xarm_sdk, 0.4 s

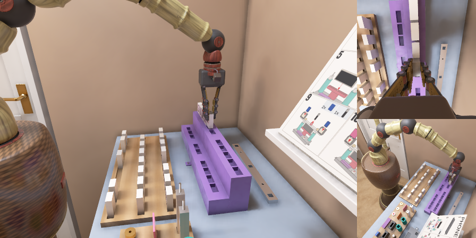R 766 35 985, 0 0 -100, 98 -18 0, 17. Base. Camera 395 -714 1303, 28 88 -38, 95 -31 -2
arm.set_servo_cartesian([766.4, 34.8, 984.6, -179.7, -0.2, 79.6])
arm.set_gripper_position(110)
base.move(0.0, 0.0, 0.0)

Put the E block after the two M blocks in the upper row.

arm.set_servo_cartesian([766.6, 35.4, 979.7, -179.7, -0.2, 79.6])
arm.set_gripper_position(79)
